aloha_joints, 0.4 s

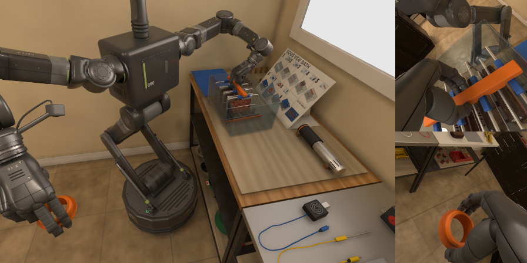R joints 40 120 -36 106 108 -51 10, 350 -550 296, 0 0 -100, 98 -18 0, 67, tips 15 6 124, 24 88 125, 6 88 126, -10 43 56, -22 42 51. L joints 6 98 -10 111 -49 91 73, 259 384 166, 1 0 -100, 56 83 0, 17, tips 15 -30 124, 24 -62 125, 6 -62 125, -10 -42 56, -22 -42 51. Torso joints 284. Base. Camera 705 -554 719, -44 61 -66, 79 62 4
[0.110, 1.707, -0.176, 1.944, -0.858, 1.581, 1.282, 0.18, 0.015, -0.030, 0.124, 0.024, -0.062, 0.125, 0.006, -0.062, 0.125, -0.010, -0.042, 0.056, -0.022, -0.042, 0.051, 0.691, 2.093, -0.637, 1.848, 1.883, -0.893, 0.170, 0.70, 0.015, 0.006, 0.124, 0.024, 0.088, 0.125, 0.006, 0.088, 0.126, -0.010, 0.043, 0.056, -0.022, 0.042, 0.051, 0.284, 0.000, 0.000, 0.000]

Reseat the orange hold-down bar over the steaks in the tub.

[0.107, 1.704, -0.171, 1.943, -0.860, 1.583, 1.283, 0.25, 0.015, -0.027, 0.124, 0.024, -0.066, 0.125, 0.007, -0.065, 0.125, -0.010, -0.042, 0.056, -0.022, -0.042, 0.051, 0.691, 2.094, -0.636, 1.849, 1.883, -0.893, 0.170, 0.55, 0.017, 0.022, 0.123, 0.023, 0.081, 0.125, 0.007, 0.080, 0.125, -0.010, 0.044, 0.055, -0.021, 0.041, 0.051, 0.284, 0.000, 0.000, 0.000]
